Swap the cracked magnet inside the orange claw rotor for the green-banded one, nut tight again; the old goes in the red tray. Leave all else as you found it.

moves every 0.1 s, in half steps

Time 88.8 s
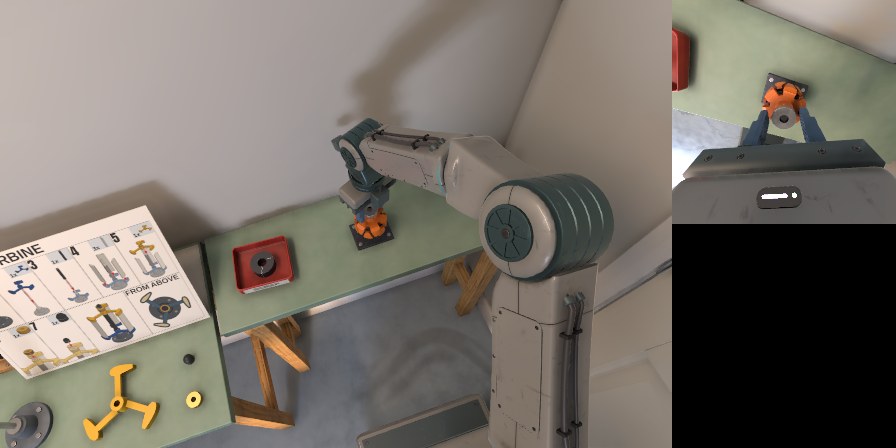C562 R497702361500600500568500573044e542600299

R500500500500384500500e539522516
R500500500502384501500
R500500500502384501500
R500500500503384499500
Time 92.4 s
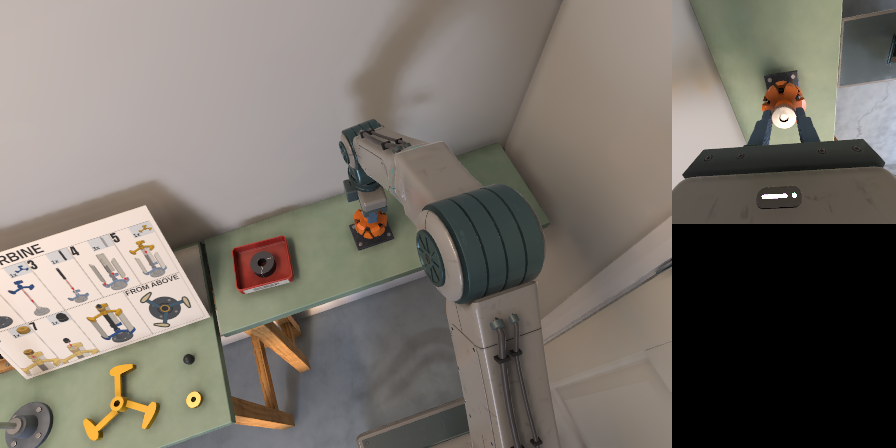C562 R497702361500600500515500401034e523595293

R500500500500614500500e471498490
R500500500500606500500
R500500500500592500500
R500500500500556500500
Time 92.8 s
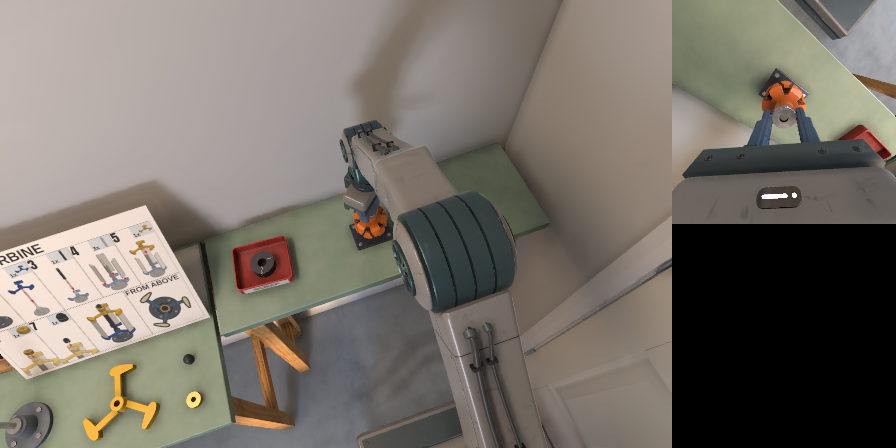C562 R497702362500600500444500417034e517595291

hold
hold
R500500500500500500500
hold
R500500500500500500510
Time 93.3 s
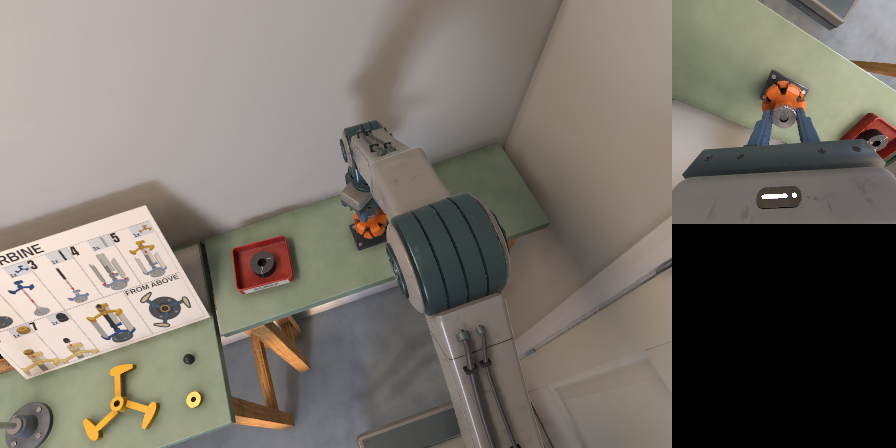C562 R497702362500600500436500423034e516595291

R500500500500498500500
R500500500500492500500
R500500500500464500500
R500500500500434500500
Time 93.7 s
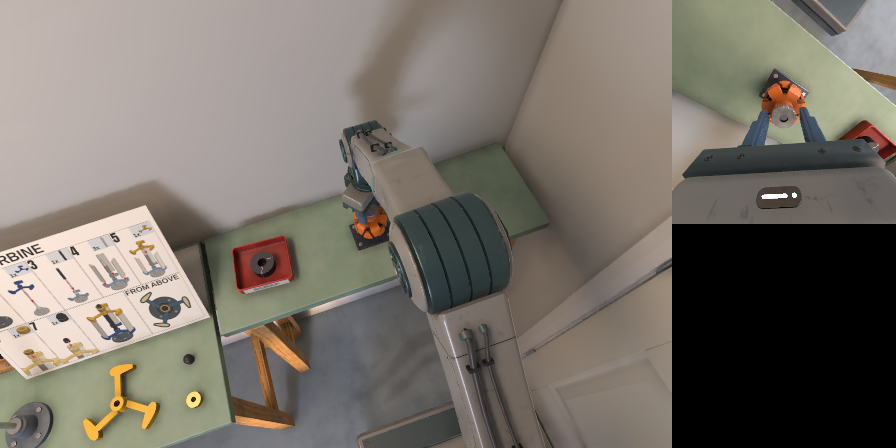C562 R497702362500600500450500414044e517595291

R500500500500408500500
R500500500500394500500
R500500500502386501500e541502512
R500500500502384501500
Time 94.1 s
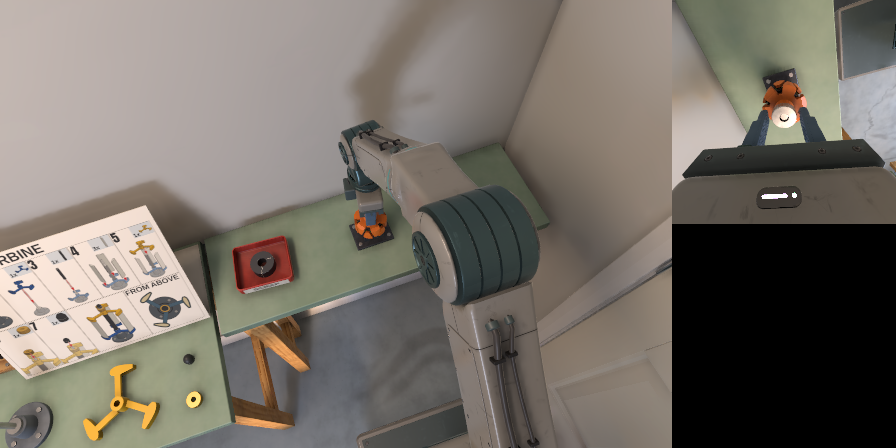C562 R497702362500600500523500403044e523595293

R503500499500384500500
R501500498500384500500
R498500499500384500500
R500500500500384500500
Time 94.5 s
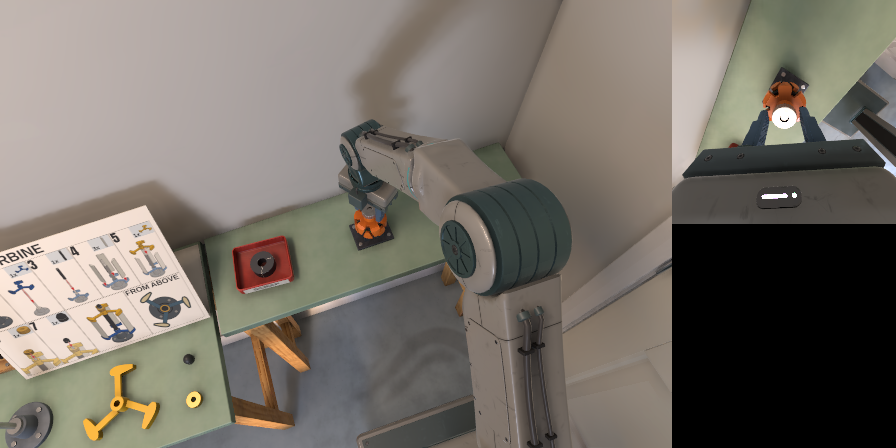C562 R497702361500600500587500451044e530596295

R500500500500384500500e538510515
R500500500500384500500
R500500500502384501500
R500500500502384501500
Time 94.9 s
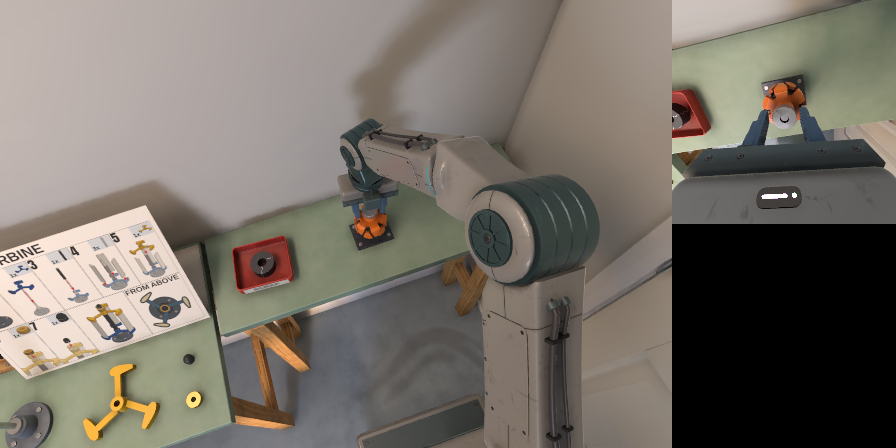C562 R497703361500600500595500531044e537598298

R501500498501384498500e538516515
R501500498501386498500
R500502500500386500500
R500500500502384501500
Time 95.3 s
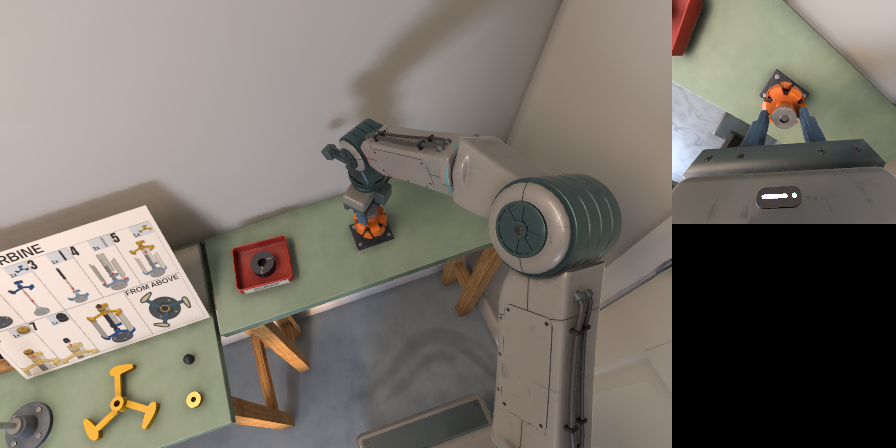C562 R497703361500600500543500590044e544602300

R500500500502384501500
R500500500503384499500
R500500500501384498500e535526516
R500500500501384498500
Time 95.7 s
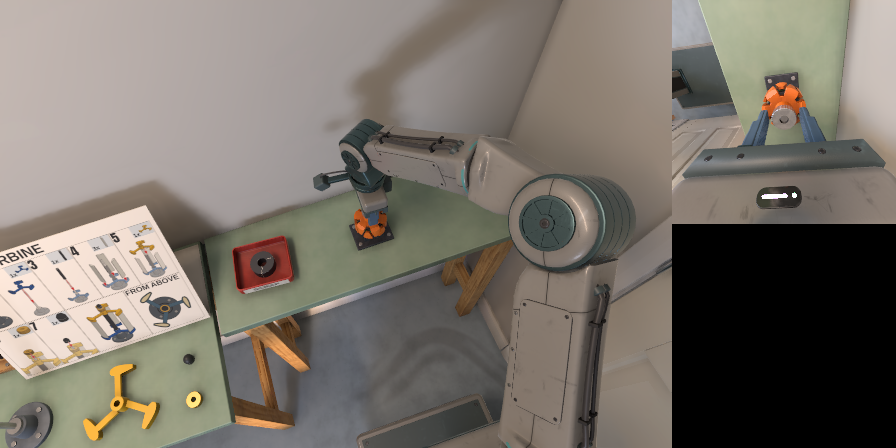C562 R496703361500600500462500593044e551606303

R502500501500384500500
R500500500502386501500
R500500500503398499500
R501500498501414498500e522524510
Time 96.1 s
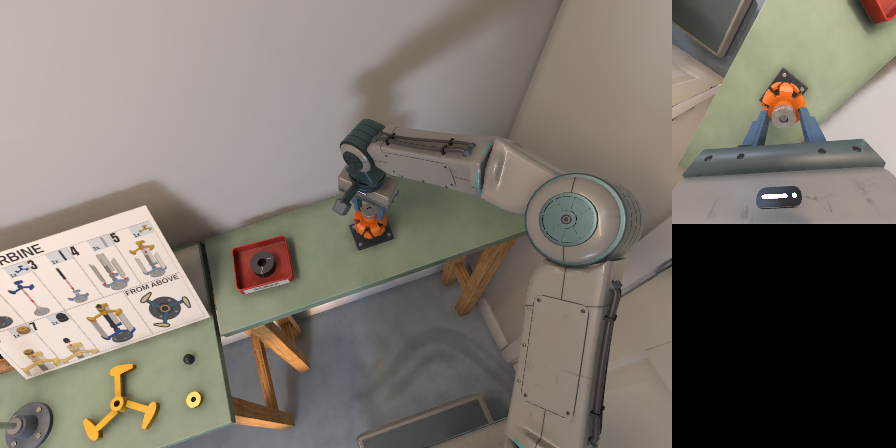C562 R497703361500600500409500541044e557611306

R500500500501442498500
R500500500500470500460
R500498500500488500460
R500500500500502500460
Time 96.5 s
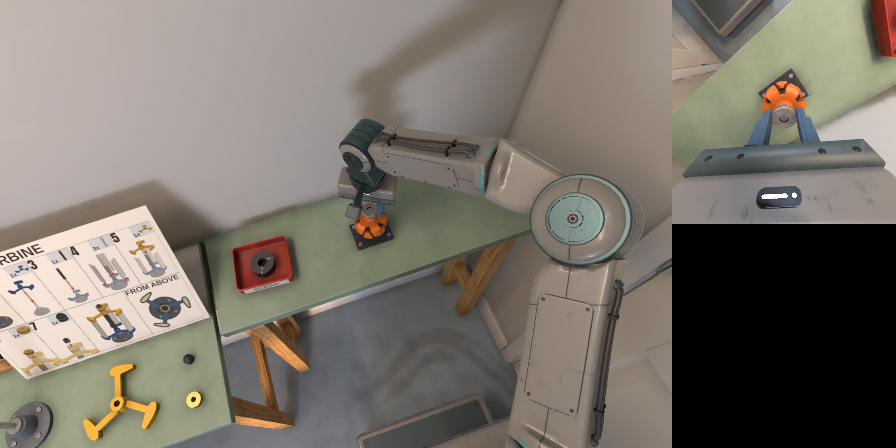C562 R497703361500600500402500521034e559613307

R500500500499534502490
R500500500499568502490
R500500500499596502490
R500500500499610502500e475474488
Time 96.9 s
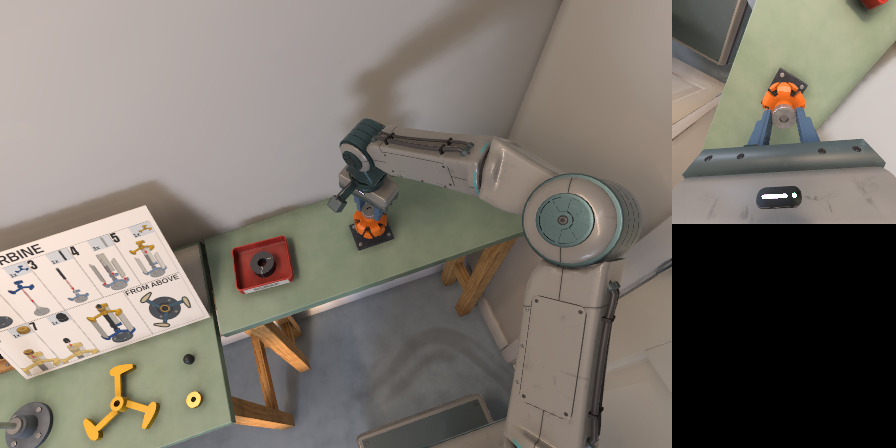C562 R497703361500600500425500566034e556610305

R500500500499616502500
R500500500499616502500
R500500500499618502500e470478487
R498500499498618499500
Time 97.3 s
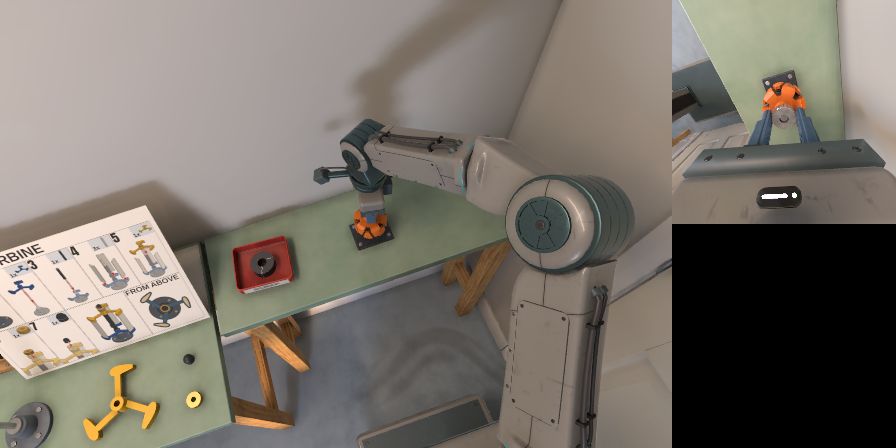C562 R497703361500600500499500600034e550605302

R498500499498616499500
R498500499497616501500
R498500499499616502500e471484490
R498500499497616501500
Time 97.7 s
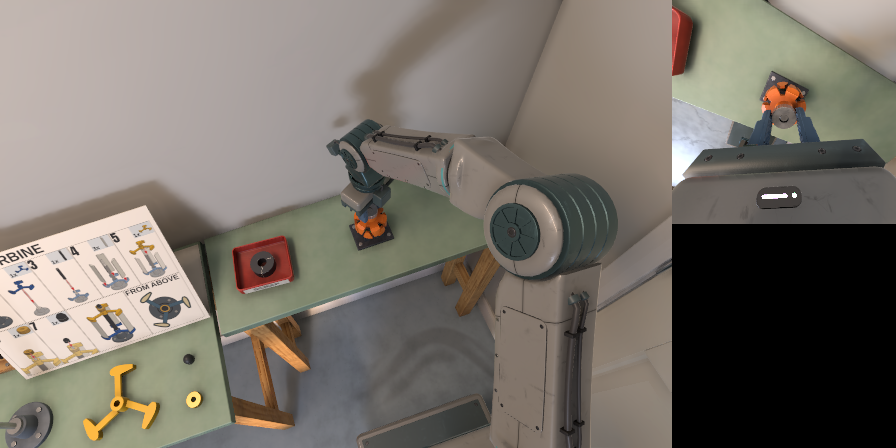C562 R497703361500600501573499569034e543601300

R498500499497616501500
R498500499499618502500
R498500499499618502500
R498502499499616502500
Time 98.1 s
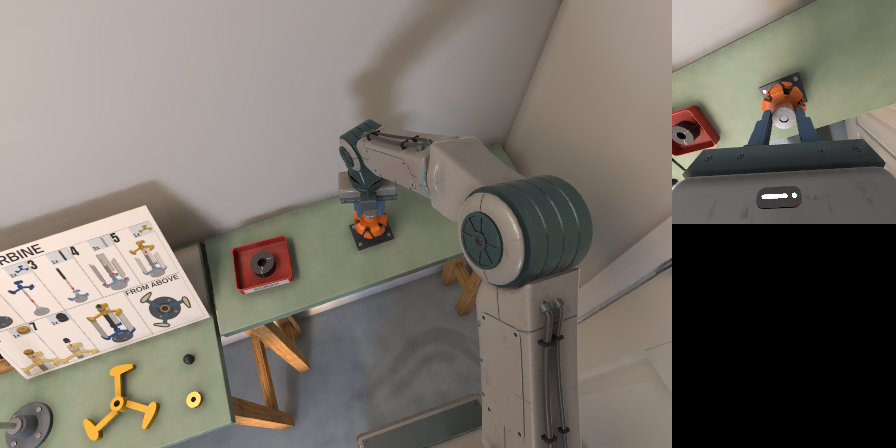C562 R497703361501600500600499492034e535598297

R498502499499616502500e473494491
R498502499499616502500
R498502499499618502500
R498502499499618502500
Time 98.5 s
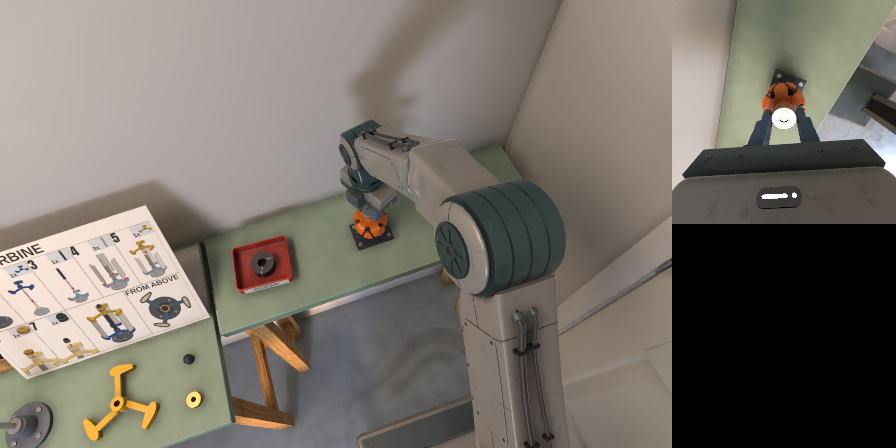C562 R497702361501600500562499421034e528596295

R498502499499616502500
R498502499499616502500
R498502499499616502500
R498502499500614500500e471500490
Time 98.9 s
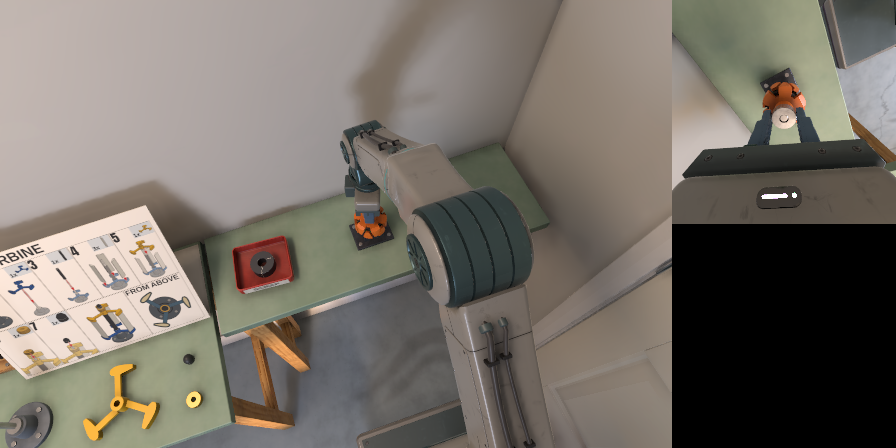C562 R497702361500600500484500401034e521595292

R498502499500606500500
R498502499500592500500
R498502499500556500500
hold
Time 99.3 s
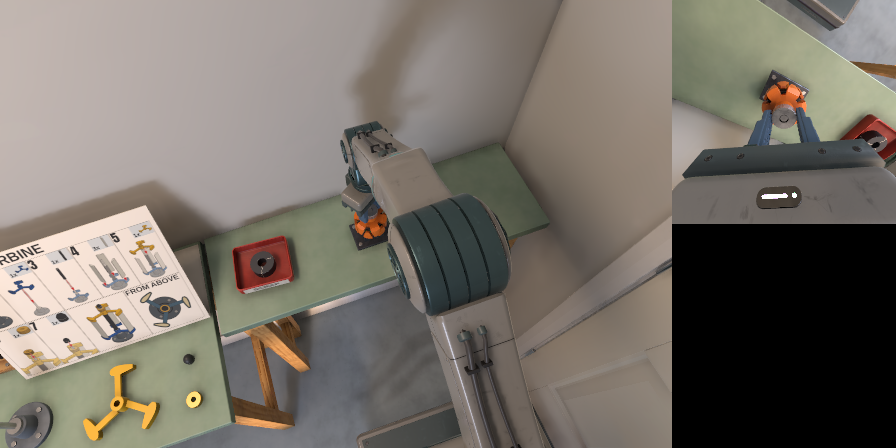C562 R497702362500600500436500423034e516595291

hold
hold
R497502501500498500510
R497502501500490500500
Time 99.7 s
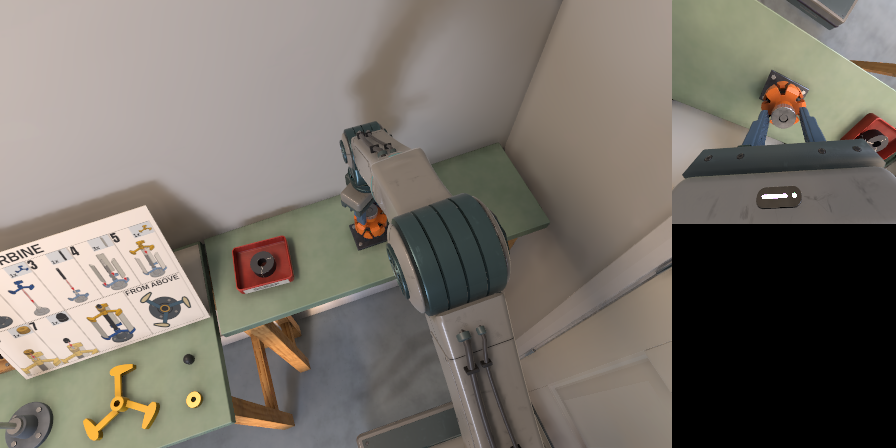C562 R497703362500600500436500423044e516595291

R500500500500464500500
R503498499500434500500
R503500499500408500500
R500500500500392500500
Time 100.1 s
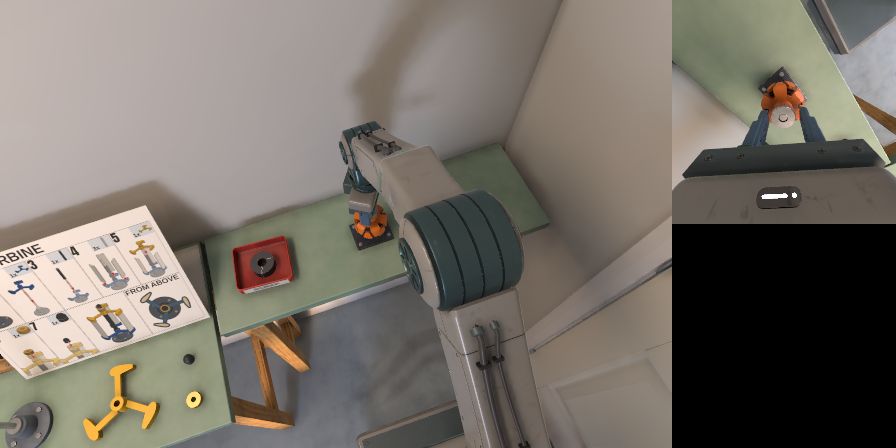C562 R497703361500600500482500402044e519595292

R500500500500386500500e540502514
R502500501502384501500
R502500501502384501500
R500500500500384500500
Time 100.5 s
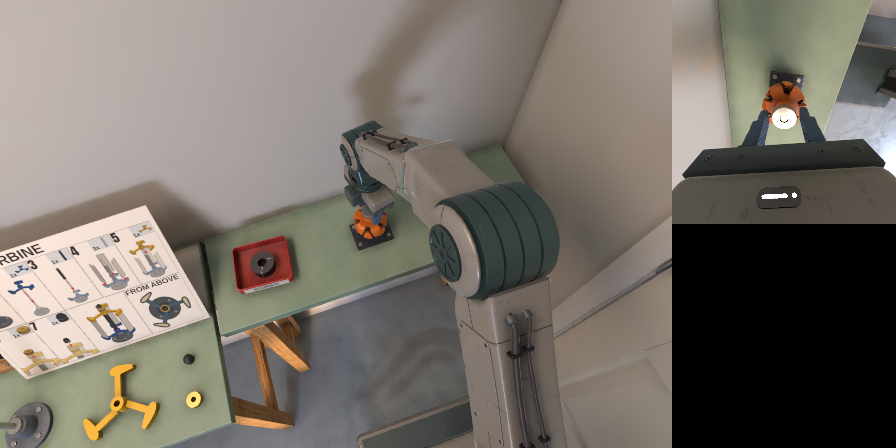C562 R497703361500600500560500420044e527596294

R498500499500384500500
R500500500500384500500
R500500500500384500500
R500500500500384500500e539512516
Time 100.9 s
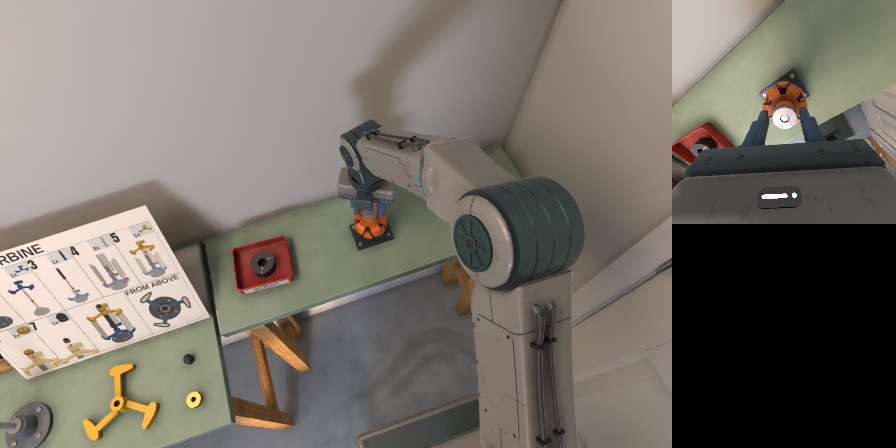C562 R497703361500600500598500479044e533597296

R500500500502384501500
R502500501502384501500
R500500500503384499500
R498500499501384498500
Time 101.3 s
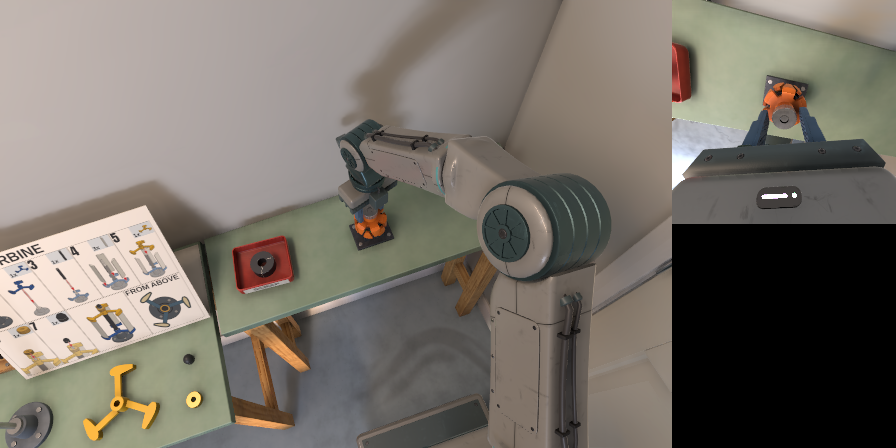C562 R497703361500600500575500566044e541600299

R501500498501384498500e538520515
R500500500500386500500
R503500499500386500500
R500500500502384501500
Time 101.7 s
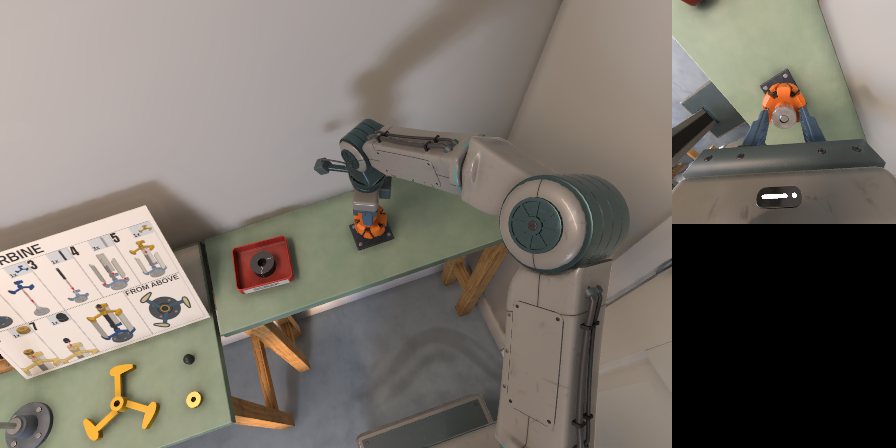C562 R497703361500600500503500600044e548604302

R500500500503384499500
R500500500503384499500e533526515
R500500500501384498500
R502500501500386500500
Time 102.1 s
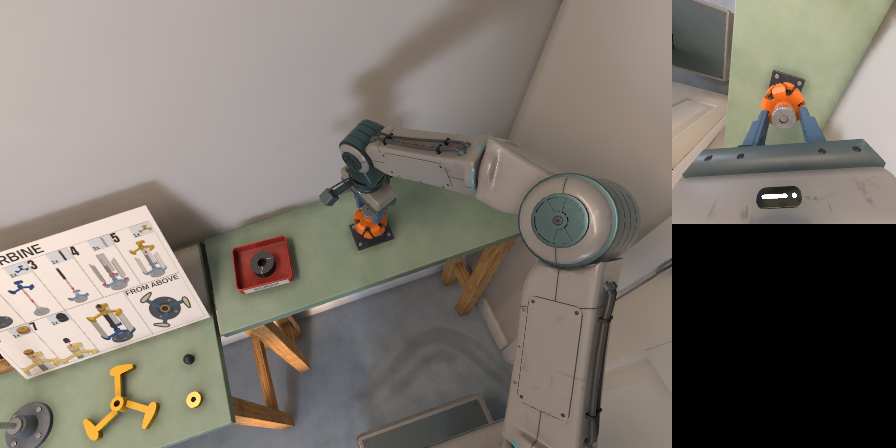C562 R497703361500600500428500570044e555609305

R500500500500398500500
R500500500501414498500
R500500500503442499500e517516507
R500500500500470500460
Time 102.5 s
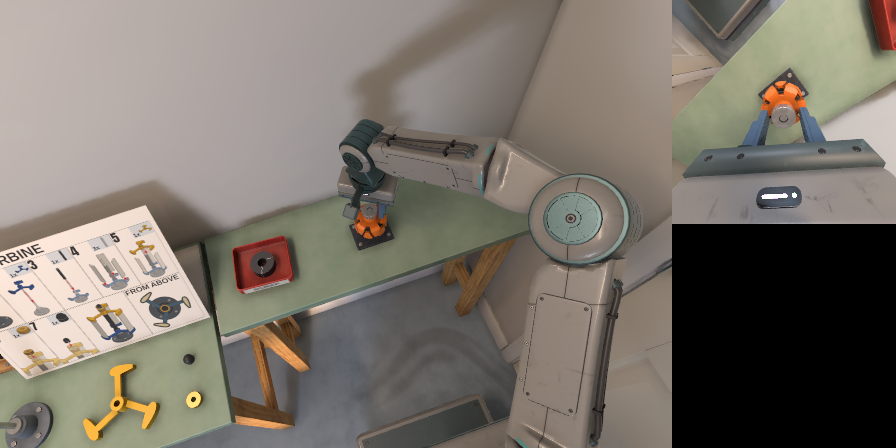C562 R496703361500600500403500524041e559613307

R500500500499488502460
R499500502500500500466
R499500502500534500500
R499500502499570502500
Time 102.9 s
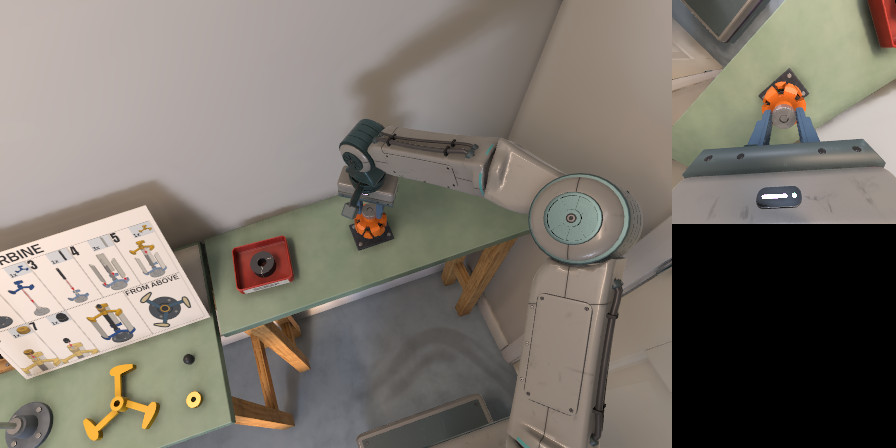C562 R497703361500600500406501535033e559613307

R499500502499598502500
R500500500500610500500
R500500500500616500500e473474487
R500500500499618502500
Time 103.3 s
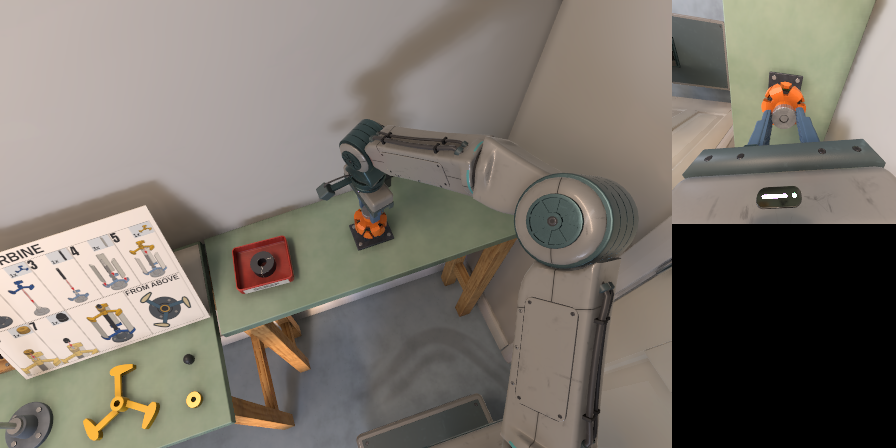C562 R497703361500600500458500591033e553608304

R500500500499618502500
R500500500500618500500
R500500500500616500500
R498500499498616499500e469484489
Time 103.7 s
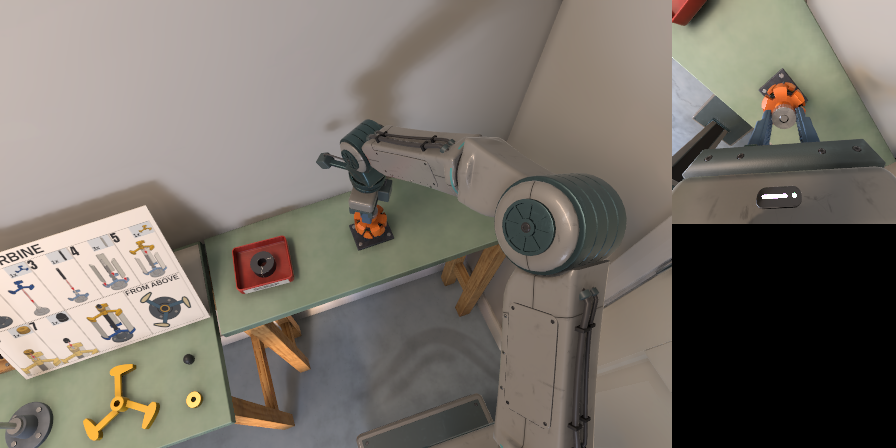C562 R497703361500600500539500592033e546603301

R498500499497616501500
R498502499499616502500
R498502499499616502500
R498502499497618501500
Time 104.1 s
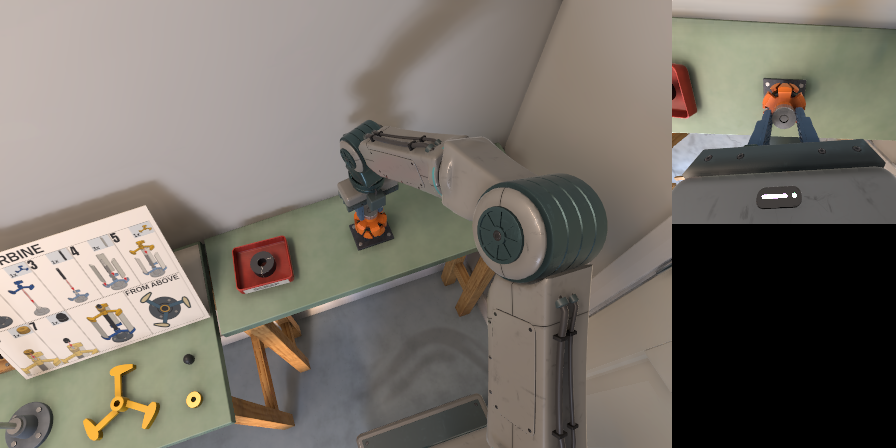C562 R497703361500600501594500534033e539599299

R498502499497618501500
R498502499499616502500
R498502499499616502500e471494490
R498502499499616502500
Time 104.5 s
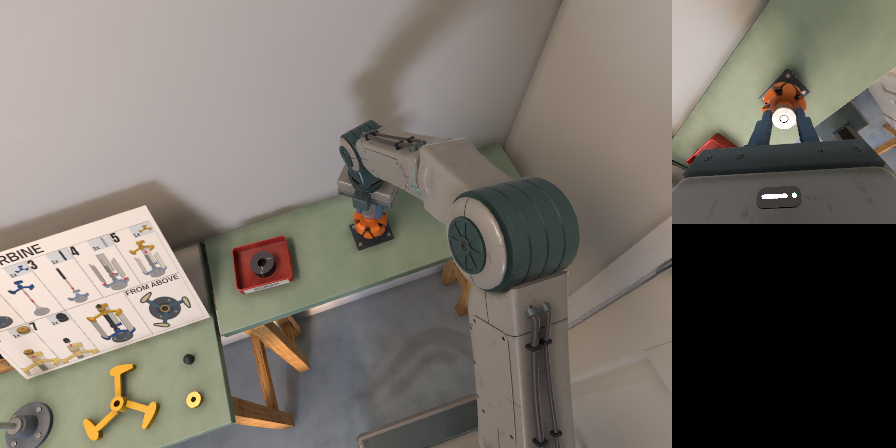C562 R497703361501600500588500453033e532597296

R498502499499618502500
R498502499499618502500
R498502499499616502500
R497502501499616502500e470498492
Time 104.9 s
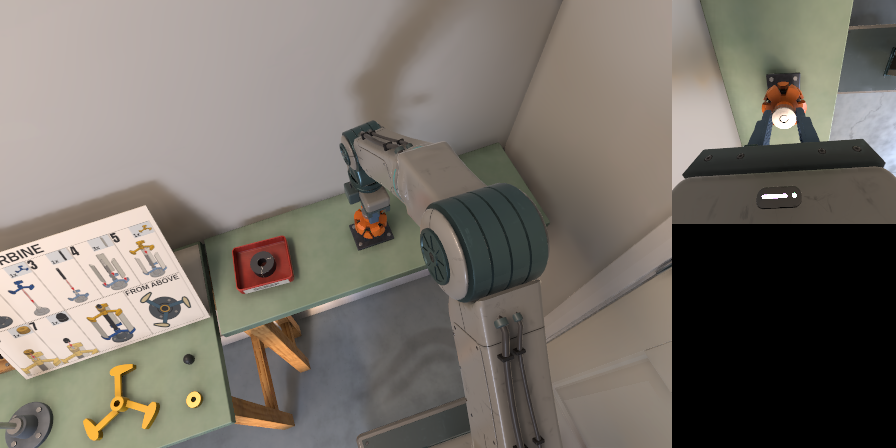C562 R497703361500600500525500403033e525596293

R497502501499616502500
R497502501499616502500
R497502501500606500500
R497502501500590500500
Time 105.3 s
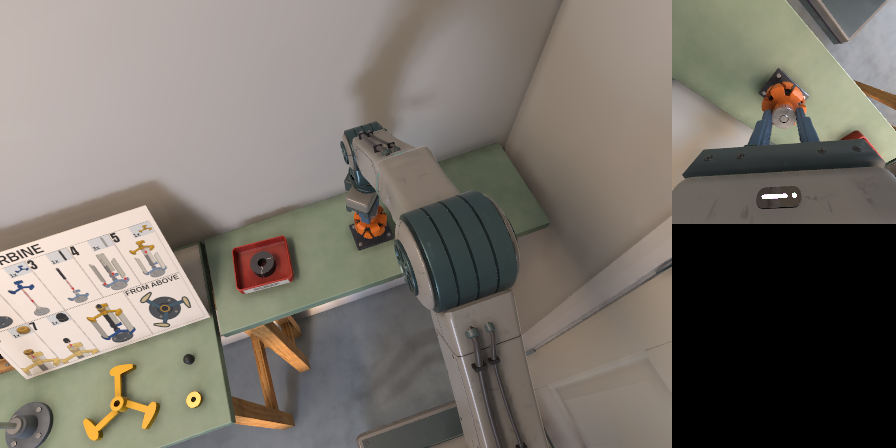C562 R497703361500600500450500414033e518595291

R497502501500556500500
hold
hold
hold
R500500500500500500500
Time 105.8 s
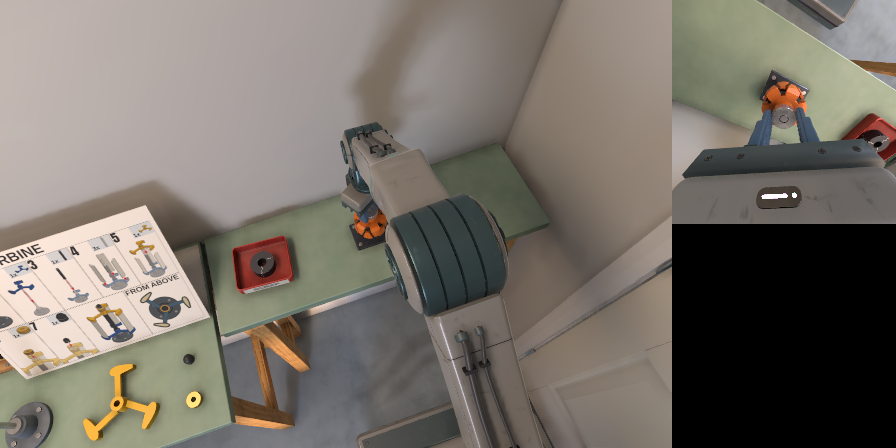C562 R497703361500600500436500423033e515595290

hold
hold
hold
R497500501500496500511
R497502501500490500500
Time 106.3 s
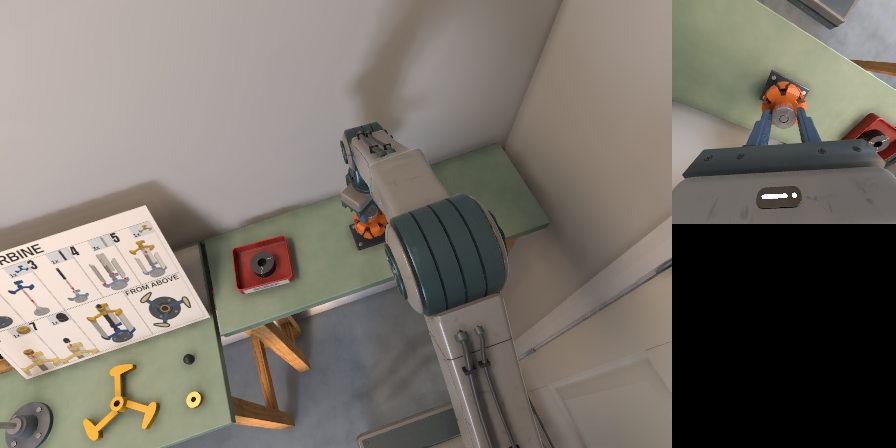C562 R497703362500600501436500423044e515595290

R500502500500464500500
R502500501500434500500
R500500500500408500500
R500500500500392500500
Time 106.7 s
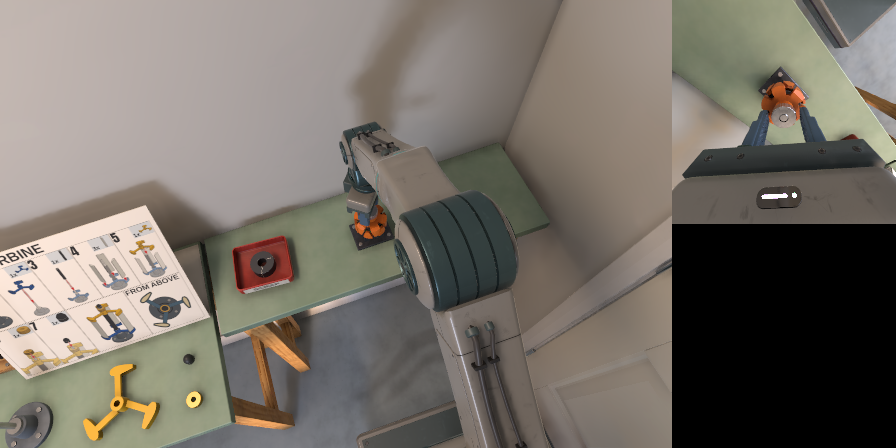C562 R497703362500600500472500404044e519595292

R500500500500386500500
R500500500500384500500
R500500500500384500500e540504514
R500500500500384500500
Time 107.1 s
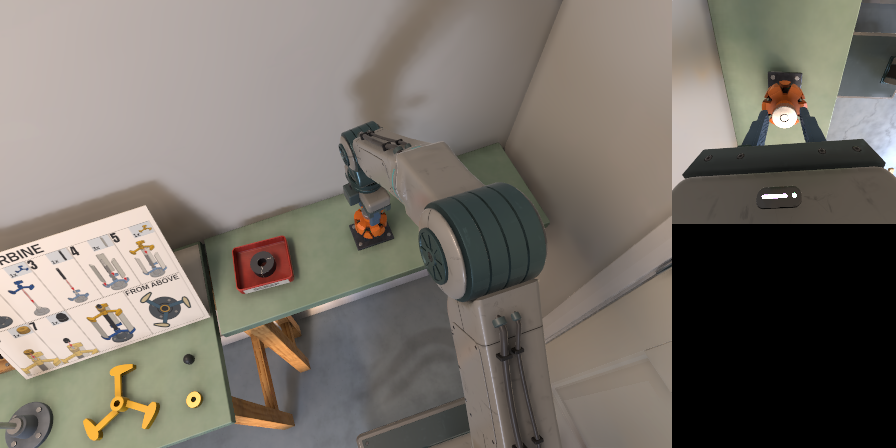C562 R496703361500600500551500414044e526596294

R500500500502384501500
R498500499502384501500
R500500500500384500500
R503500499501384498500
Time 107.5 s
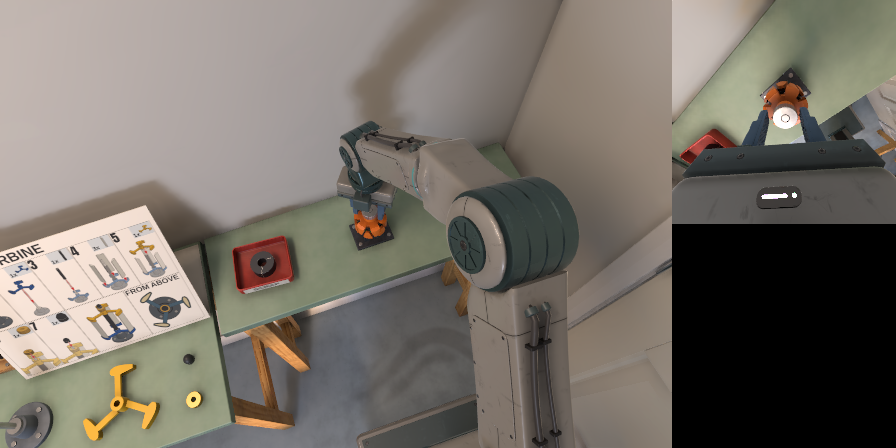C562 R496703361500600500598500479044e533597296

R502500501500384500500e539512513
R498500499500384500500
R500500500500384500500
R500500500503384499500
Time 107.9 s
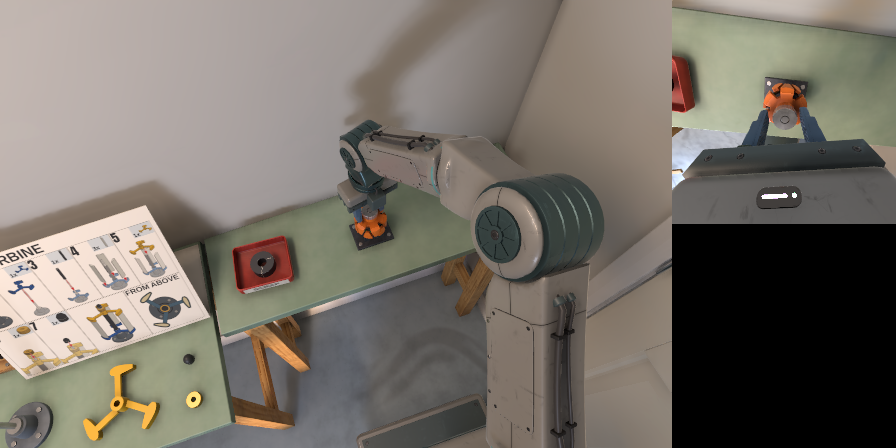C562 R496703361500600500581500558044e540600299

R501500498503384499500e539518513
R500500500500384500500
R502500501500386500500
R500500500500386500500
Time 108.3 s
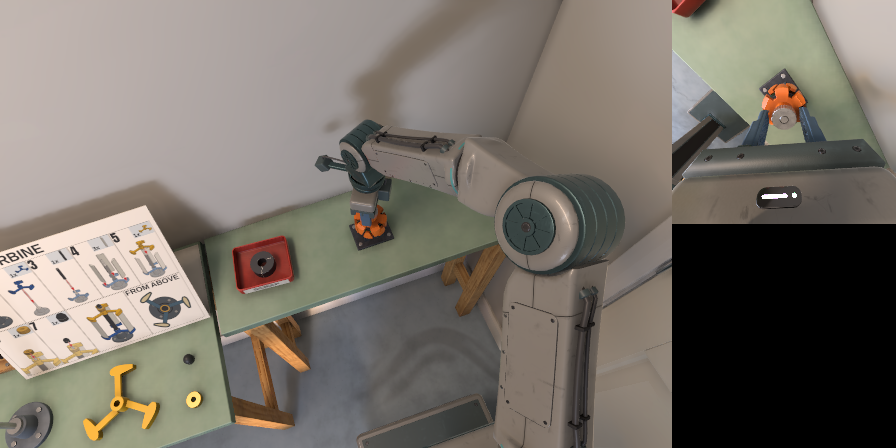C562 R497704361500600500513500599044e547604302

R501500498503384499500
R500500500503384499500e535526516
R500500500501384498500
R500500500500386500500
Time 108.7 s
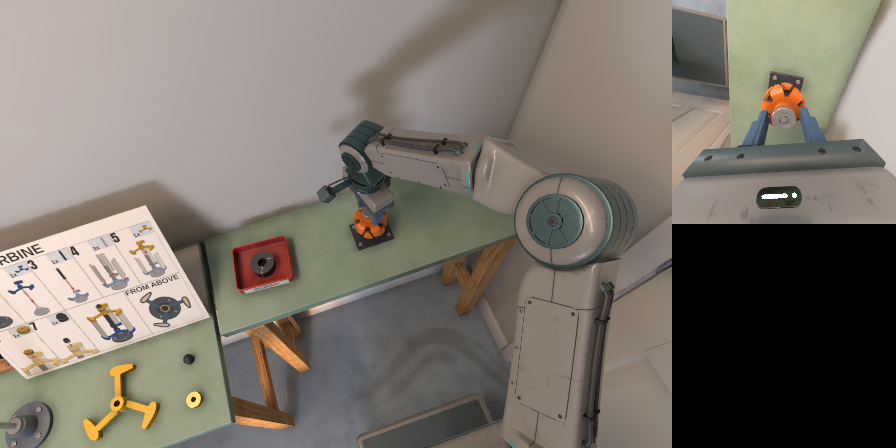C562 R496704361500600500436500577044e554609305

R500500500500396500500
R502500501502414501500
R502500501502444501500
R500500500500470500460
